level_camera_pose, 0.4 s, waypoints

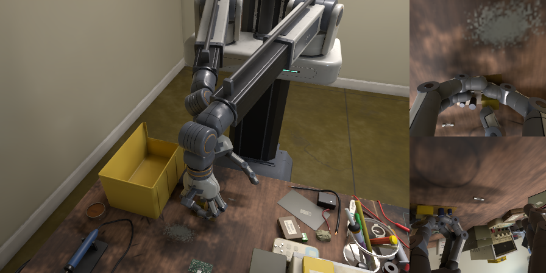R 62 594 533, 31 72 -63, 95 -18 26, 126, tips 0 -73 146, 12 74 147, -12 74 147. L -6 635 480, 4 100 -5, -87 6 49, 4, tips 0 15 129, 12 3 125, -12 -15 131. Camera 638, 0 62 79, 100 0 0
R515648383531572437595482526126t500500500i500500500m500500500 L499659370504600495413506549004t500500500i500500500m500500500

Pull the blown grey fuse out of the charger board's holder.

R515652383537572441593473525126t500489495 L499659369496600498413497549000t500488492i500500499m500514492
